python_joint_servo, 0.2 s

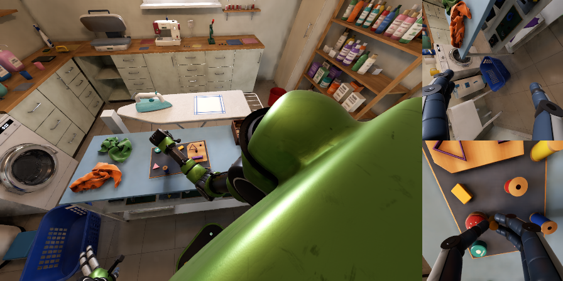R joints -1 18 86 -28 -76 -134, 626 -263 77, 0 1 -100, -71 71 0, 9, tips 0 -14 146, 12 12 147, -12 12 147. L joints 6 -30 142 0 -105 0, 368 251 142, 72 8 -69, -69 -7 -72, 126, tips 0 75 145, 12 -74 147, -12 -74 147. Torso joints 657. Base. Head -48 52. Camera 83 -56 856, 41 -46 -79, -74 -67 0
right.servo_j([-0.014, 0.316, 1.503, -0.489, -1.320, -2.340])
right.gripper.move(0.009)
right.move_thumb(0.000, -0.014, 0.146)
right.move_index(0.012, 0.012, 0.147)
right.move_middle(-0.012, 0.012, 0.147)
left.servo_j([0.100, -0.528, 2.480, -0.005, -1.841, 0.003])
left.gripper.move(0.126)
left.move_thumb(0.000, 0.075, 0.145)
left.move_index(0.012, -0.074, 0.147)
left.move_middle(-0.012, -0.074, 0.147)
torso.move(0.657)
base.move(0.000, 0.000, 0.000)
head.move(-0.838, 0.909)

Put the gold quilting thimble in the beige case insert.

right.servo_j([0.126, 0.261, 1.604, -0.419, -1.314, -2.473])
right.gripper.move(0.000)
right.move_thumb(0.000, -0.008, 0.144)
right.move_index(0.012, 0.007, 0.145)
right.move_middle(-0.012, 0.008, 0.145)
left.servo_j([0.100, -0.527, 2.479, -0.006, -1.841, 0.004])
